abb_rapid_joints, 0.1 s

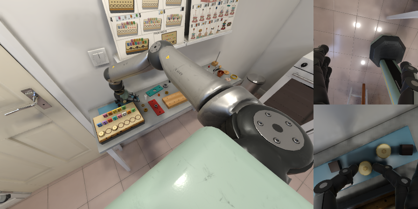R joints 93 15 -127 65 -54 0 -99, 702 -194 25, 27 -13 -95, -44 -90 0, 25, tips 0 -23 145, 23 98 133, 0 20 146, -23 102 129. L joints -10 122 16 134 -69 25 -124, 368 366 260, 0 0 -100, 0 -100 0, 126, tips 0 76 145, 23 -74 147, 0 -74 147, -23 -74 147. Torso joints 741. Base. Head -37 51. Camera 115 -44 662, 50 -39 -77, -61 -80 0
T_ROB_R: MoveAbsJ [93.2,14.9,-126.9,64.5,-54.4,0.0,-99.5], vmax, fine, tool0;
T_ROB_R: g_MoveTo 25.1;
T_ROB_R: Set_thumb [0.0,-23.0,144.5];
T_ROB_R: Set_index [23.0,98.5,132.8];
T_ROB_R: Set_middle [0.0,19.8,146.2];
T_ROB_R: Set_ring [-23.0,102.4,129.4];
T_ROB_L: MoveAbsJ [-9.6,122.3,15.9,134.0,-69.4,25.2,-123.9], vmax, fine, tool0;
T_ROB_L: g_MoveTo 126.1;
T_ROB_L: Set_thumb [0.0,75.7,144.9];
T_ROB_L: Set_index [23.0,-74.1,146.5];
T_ROB_L: Set_middle [0.0,-74.1,146.5];
T_ROB_L: Set_ring [-23.0,-74.1,146.5];
Set_torso [740.7];
Set_base [0.0,0.0,0.0];
Set_head [-37.3,50.6];

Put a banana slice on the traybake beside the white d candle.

T_ROB_R: MoveAbsJ [93.1,15.3,-126.7,64.6,-55.1,1.8,-99.9], vmax, fine, tool0;
T_ROB_R: g_MoveTo 20.2;
T_ROB_R: Set_thumb [0.0,-21.6,144.6];
T_ROB_R: Set_index [23.0,98.5,131.8];
T_ROB_R: Set_middle [0.0,16.9,145.7];
T_ROB_R: Set_ring [-23.0,97.7,133.0];
T_ROB_L: MoveAbsJ [-9.6,122.4,15.9,134.0,-69.4,25.3,-123.9], vmax, fine, tool0;
Set_base [-0.1,0.0,0.0];
